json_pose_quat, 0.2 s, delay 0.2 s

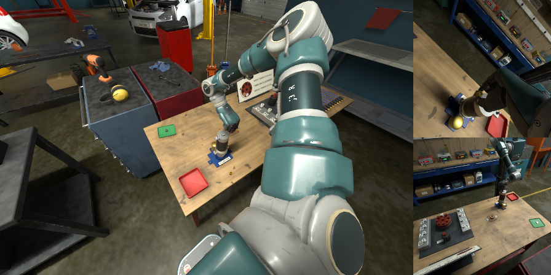R 407 -423 1059, -1 0 -100, -99 -12 1, 4, tips 16 34 124, 17 60 127, 6 45 63, -10 43 56, -22 42 51. Base. Head -38 50. Camera 114 -52 1551, 50 -39 -77, -62 -79 0
{"arm": {"position": [0.407, -0.423, 1.059], "rotation": [0.005, 0.748, -0.664, -0.004], "gripper": 0.004, "thumb": [0.016, 0.034, 0.124], "index": [0.017, 0.060, 0.127], "middle": [0.006, 0.045, 0.063], "ring": [-0.010, 0.043, 0.056], "little": [-0.022, 0.042, 0.051]}, "base": [0.000, 0.000, 0.000], "head": [-0.664, 0.874]}

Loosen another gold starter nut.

{"arm": {"position": [0.408, -0.424, 1.059], "rotation": [0.001, 0.378, -0.926, -0.002], "gripper": 0.016, "thumb": [0.016, 0.026, 0.124], "index": [0.015, 0.070, 0.125], "middle": [0.006, 0.044, 0.067], "ring": [-0.010, 0.042, 0.060], "little": [-0.022, 0.041, 0.054]}, "head": [-0.661, 0.873]}
